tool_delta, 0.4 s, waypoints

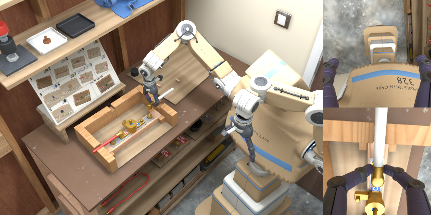R -105 1299 1227, 3 100 1, 69 -1 -73, 12, tips 0 -13 145, 0 15 146. L 237 1051 760, 0 100 0, -58 0 81, 126, tips 0 75 146, 0 -74 147. Base. Camera 1446, -3 74 68, 100 4 0

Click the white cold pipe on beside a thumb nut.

R441525514499501501488t500529483i500455469 L500500500 B500500500
